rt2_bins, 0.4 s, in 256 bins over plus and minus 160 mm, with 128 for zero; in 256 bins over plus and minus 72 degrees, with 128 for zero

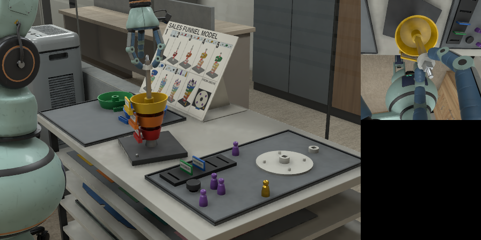R 367 53 1040, -4 -19 -98, -37 -91 19, 87, tips 0 -111 126, 20 9 149, -19 9 148. Base. Camera -327 -1188 1389, 51 79 -34, 83 -55 -3

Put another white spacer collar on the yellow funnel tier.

0 128 129 83 105 137 127 126 128 128 128 128 128 128 128 128 128 128 128 128
